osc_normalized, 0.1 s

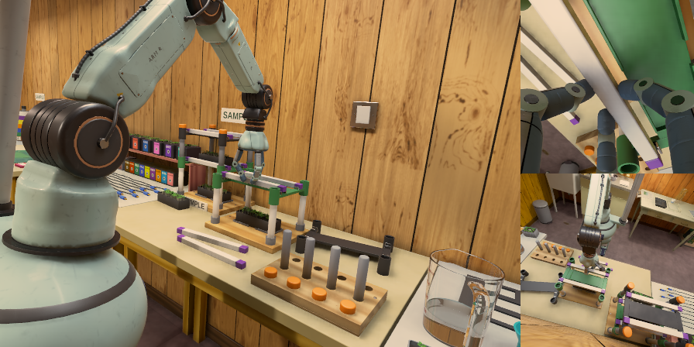R 511 72 190, -2 0 -100, 52 -85 -1, 25, tips 0 -21 146, 17 10 147, -19 10 147. Base. Camera -255 -554 401, 78 60 -19, 62 -78 8

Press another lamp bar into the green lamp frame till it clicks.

[0.001, -0.001, -0.013, 0.000, 0.000, 0.000, 0.88, 0.000, 0.000, 0.000, 0.000, 0.000, 0.000, 0.000, 0.000, 0.000, 0.000, 0.000, 0.000]
